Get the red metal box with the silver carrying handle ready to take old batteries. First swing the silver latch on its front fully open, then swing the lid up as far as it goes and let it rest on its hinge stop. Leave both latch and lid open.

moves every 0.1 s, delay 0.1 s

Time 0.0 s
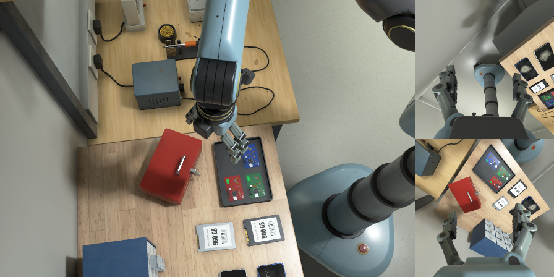C568 R503690327500600500579500439104e521606400 L571714197500600500421500561104e626683249

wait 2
R500502501500498500500
R498506502500494501500
R497511502499490502500
R495515503499487503500
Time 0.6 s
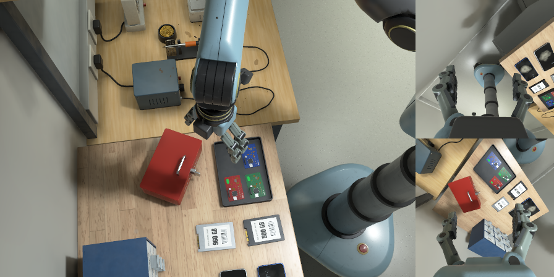C568 R502692327499600500582500443104e521608400 L571714197500600500421500561104e626683249

R494518503498484504500
R494522502498480505500
R494526501498478507500
R493528499499476508500
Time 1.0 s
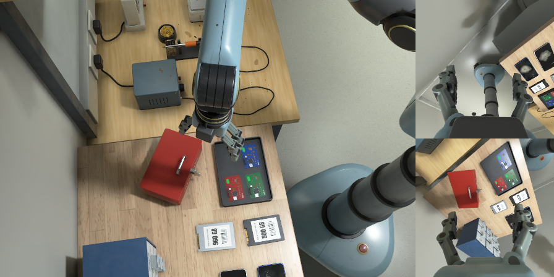C568 R500700328494600496594504465104e520621405 L571714197500600500421500561104e626683249

R494530496499475509500e504548510
R495530494499474511500e508559509 L501499500
R497530491498474512500
R497528490500474514500
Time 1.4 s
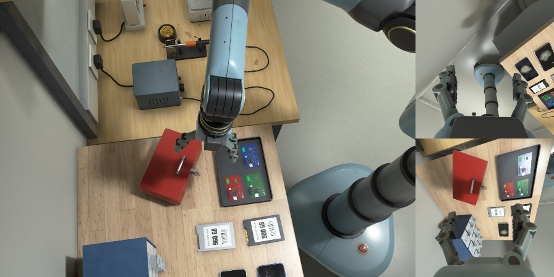C568 R497712326483598490599517500104e521643409 L571714197500600500421500561104e626683249

R499528488501476514500
R501525486501478515500
R502521486502480516500
R504517487503482516500
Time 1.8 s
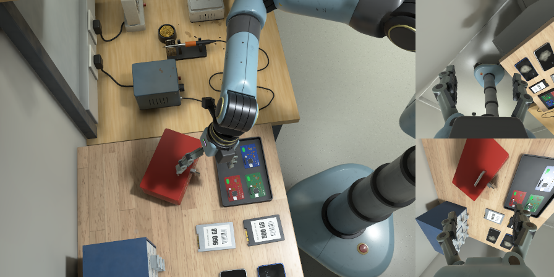C568 R496723322468593483588536532104e528670410 L571714197500600500421500561104e626683249

R505514487504484515500
R506512489505487514500
R507509490506490512500
R508506493506492511500
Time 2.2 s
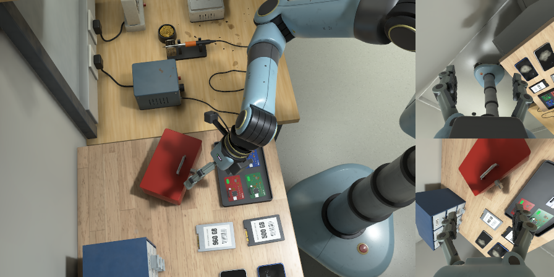C568 R498729317454586480570549552104e541692405 L571714197500600500421500561104e626683249

R508504495506494510500
R508503497506495508500
R508501497506496506500
R507501498505498505500
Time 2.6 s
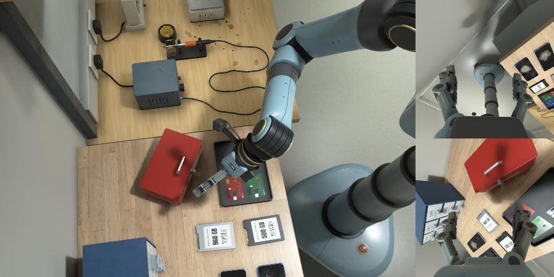C568 R501730315445582483558552563104e555706397 L571714197500600499421500561104e626683249

R505501499504499504500
R504500500503499502500
hold
hold
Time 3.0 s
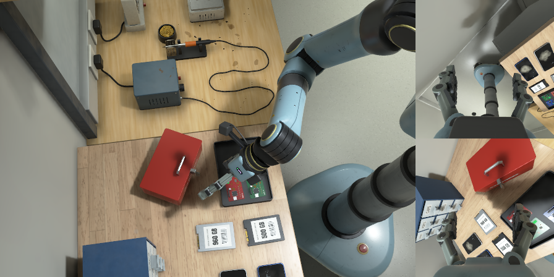C568 R503730314442580486554551567104e562712392 L571714197500600500421500561104e626683249

hold
R500504501501500504476
R501509502502501508460
R503514504505503511460
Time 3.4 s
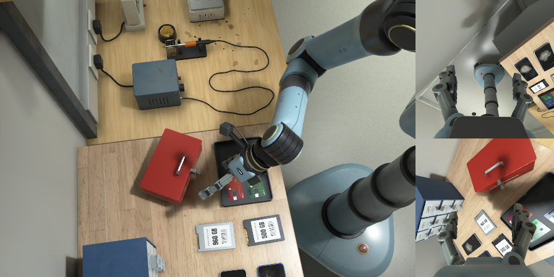C568 R502732315437577487552553567092e568715391 L571714197500600500421500561104e626683249

R505514505508505513460
R506515506513507512460
R507516507517508511460
R507517507522506510468
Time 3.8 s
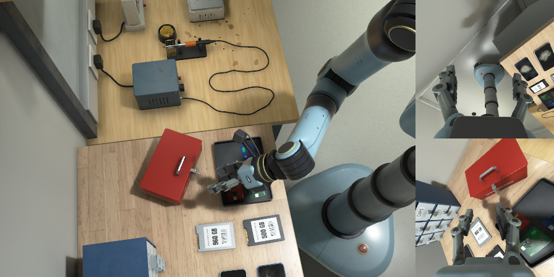C568 R504737317427568502549551570043e584721382 L571714197500600499421500561104e626683249

R506517507526503510500
R503516506529499509500
R501516506530496508500
R498515507528494507500
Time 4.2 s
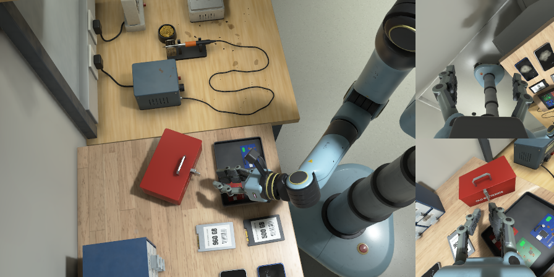C568 R505744319419552526546529584018e600723367 L571714197500600499421500561104e626683249

R496514507524493506500
R495511506519494505500
R496508504513495503500
R497504502507497501500
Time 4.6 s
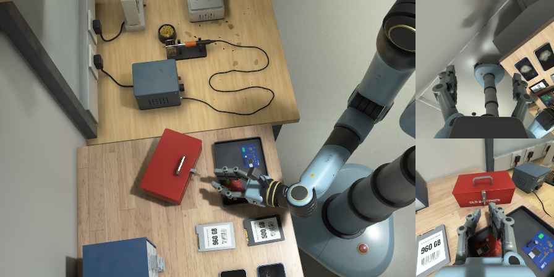C568 R503750322413536534537503593018e603723365 L571714197500600499421500561104e626683249

R499502501
hold
hold
hold
R490500504501500502500
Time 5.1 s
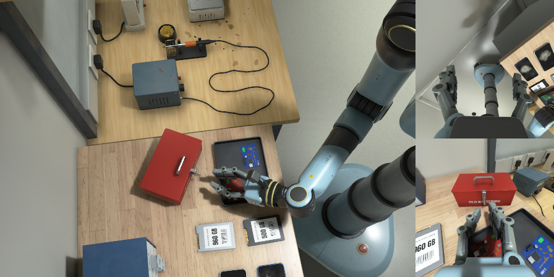C568 R503751322412534533535500594018e602723365 L571714197500600500421500561104e626683249

R480501508501499504500
R477503509501499505500
R482505507501500504500
R488504505501500504500
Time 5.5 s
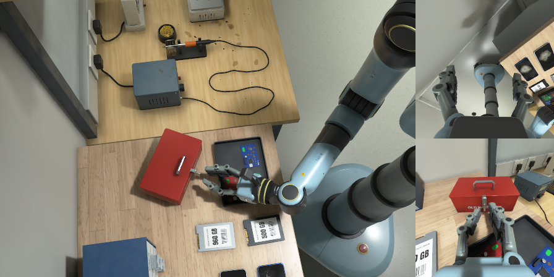C568 R497752325411530533535500594018e597723368 L571714197500600499421500561104e626683249

R492503503501500503500
R495502502
R497501501
R499500501
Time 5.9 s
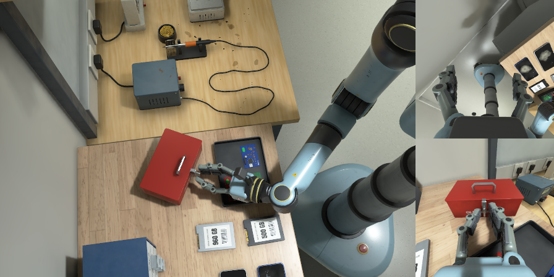C568 R493753326409526534535500594018e593723368 L571714197500600500421500561104e626683249

hold
R500499500500500500482
hold
hold
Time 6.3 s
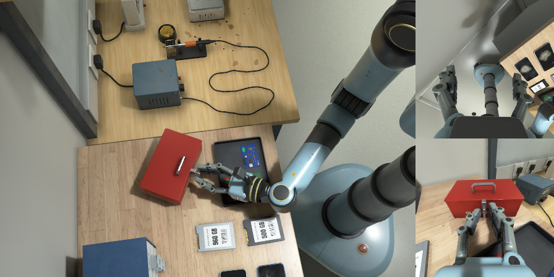C568 R492753326410526534535500594012e592723368 L571714197500600500421500561104e626683249

hold
hold
hold
hold
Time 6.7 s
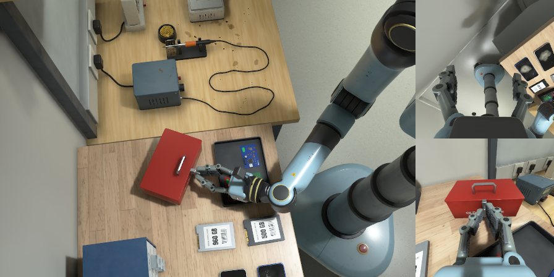C568 R492753326410526534535501594004e592723368 L571714197500600500421500561104e626683249

hold
R500499501495500502500
R499499501488501505500
R499499501480502507500
R500499501475504509500
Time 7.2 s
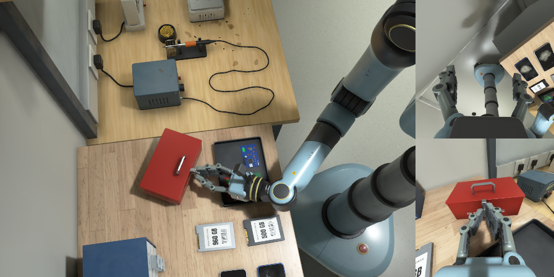C568 R492753326409526531535512593004e593723370 L571714197500600500421500561104e626683249

R501500501472506509500
R501499501470508508500
R501499501468509506500
R500499501468509505500
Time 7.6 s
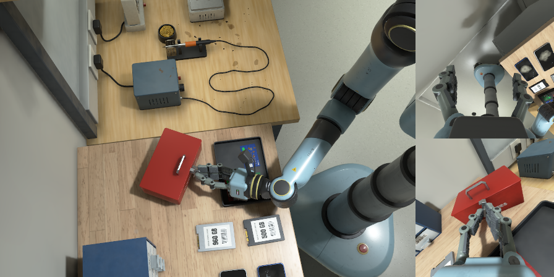C568 R492753327408527528539551576004e593723372 L571714197500600500421500561104e626683249

R500499501468508504500
R500500501468507503500
R500500501468505503500
R500500502469504503500
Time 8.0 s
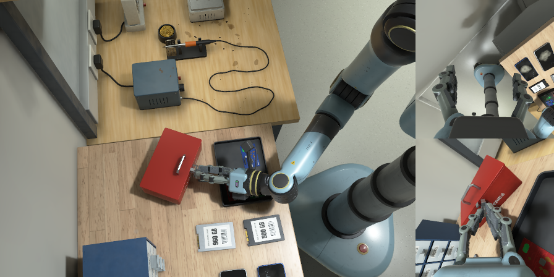C568 R492753327409535524542581541005e592723375 L571714197500600500421500561104e626683249

R500500502470503504500
R500501502473502505500
R500501501478501505500
R500501501483500504500
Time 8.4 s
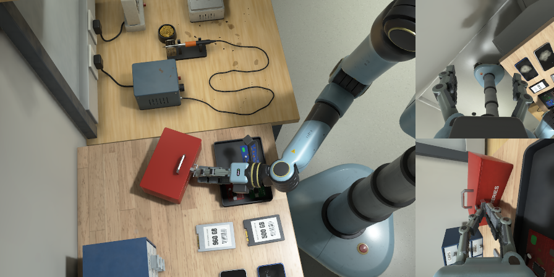C568 R492753327407535512535593505005e592721382 L571714197500600500421500561104e626683249

R500501501488500503500
R500501501493500501500
hold
hold
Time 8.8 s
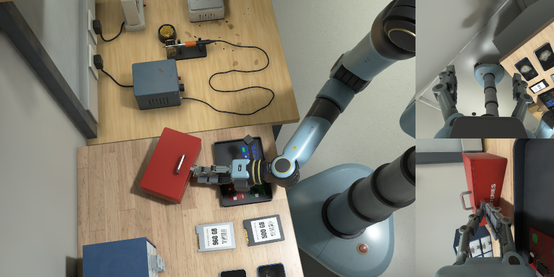C568 R492753327406532508531595493005e593720385 L571714197500600500421500561104e626683249

R500501500497500500512
hold
hold
hold
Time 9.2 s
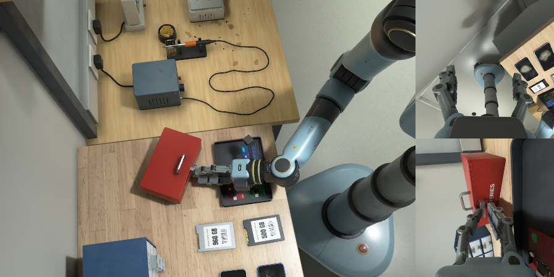C568 R492753327406532507531594491018e593720385 L571714197500600500421500561104e626683249

R501499500500500499500
R506497497500501496500
R509495493499503493509
R506493486498506487500
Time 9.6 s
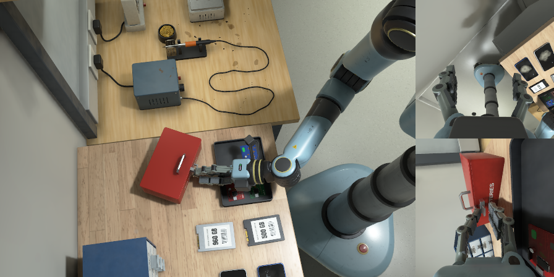C568 R494752326407536508535593490018e593720385 L571714197500600499421500561104e626683249

R500491481498508481515
R491489478498510475500
R483490480497510473500
R473493489497510474500
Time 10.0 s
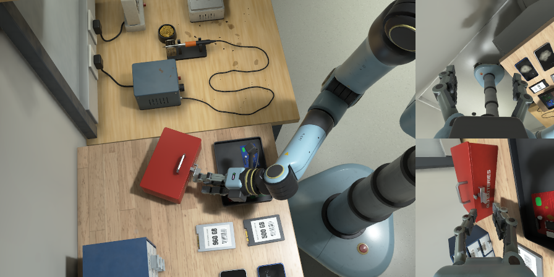C568 R492749319422560516557580482034e587722376 L571714197500600499421500561104e626683249

R468497500498509477500
R477498504499506485500
hold
hold
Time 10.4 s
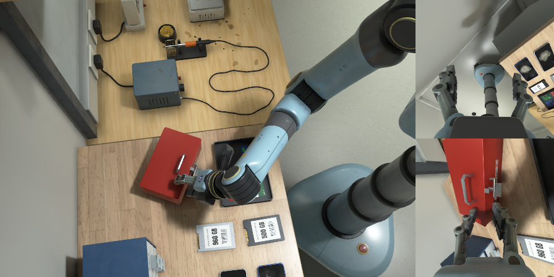C568 R482748318442579521574562473034e562718369 L571714197500600499421500561104e626683249

hold
R500500500
hold
hold
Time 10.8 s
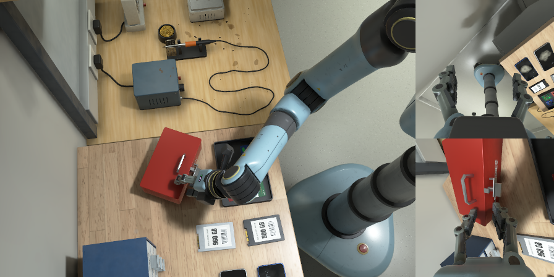C568 R482748318442579521574562473034e561717369 L571714197500600500421500561104e626683249

hold
hold
hold
R496501503
R493502505
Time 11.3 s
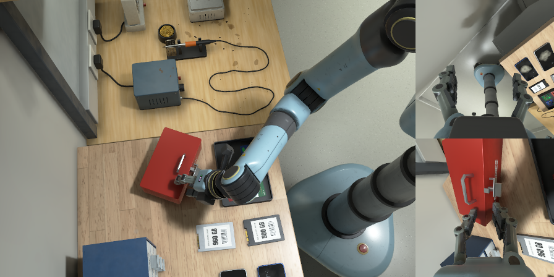C568 R482748318442579521574562473034e561717369 L571714197500600500421500561104e626683249

R492501505
R493498503
R496494502
R498491501
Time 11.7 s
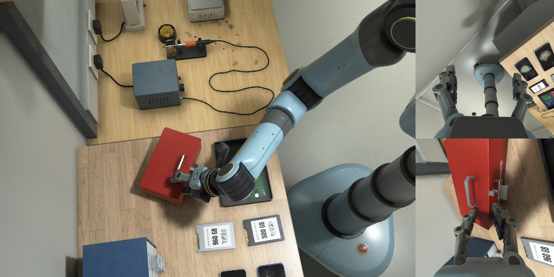C568 R480748320442579521574562473034e559716371 L571714197500600499421500561104e626683249

R498487501
R496483501
R495479502
R493477503
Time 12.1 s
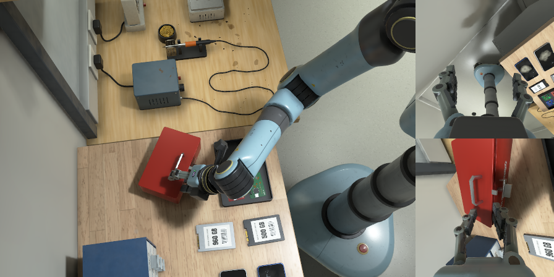C568 R479744320442579521574562473034e556715371 L571714197500600500421500561104e626683249

R489475505
R486476506
R489484504
hold
